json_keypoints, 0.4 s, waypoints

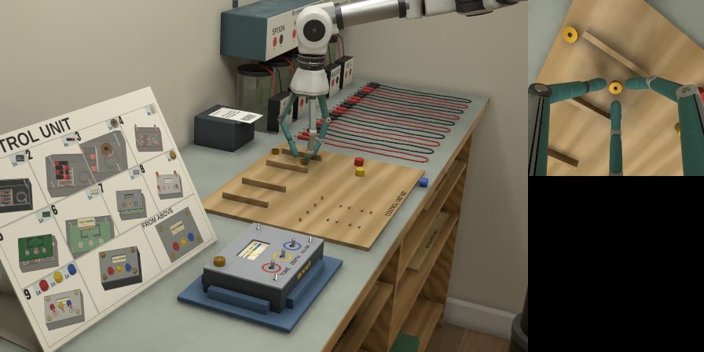R 592 -317 33, 0 0 -100, -100 -6 0, 29, tips 0 -21 200, 18 11 200, -18 10 199. Base. Camera 45 1179 616, 37 -85 -37, -91 -41 5
{"arm": {"points": [591.6, -316.5, 153.4, 616.1, -315.3, 33.4, 567.0, -318.2, 33.4], "thumb": [0.0, -21.2, 199.8], "index": [18.1, 10.7, 199.7], "middle": [-18.1, 10.2, 199.4]}, "base": [0.0, 0.0, 0.000]}

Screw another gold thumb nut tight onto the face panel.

{"arm": {"points": [591.9, -316.6, 140.8, 614.3, -315.6, 20.8, 569.4, -317.9, 20.9], "thumb": [0.0, -17.2, 199.8], "index": [15.1, 8.8, 199.7], "middle": [-16.1, 9.2, 199.4]}, "base": [0.0, 0.2, 0.000]}
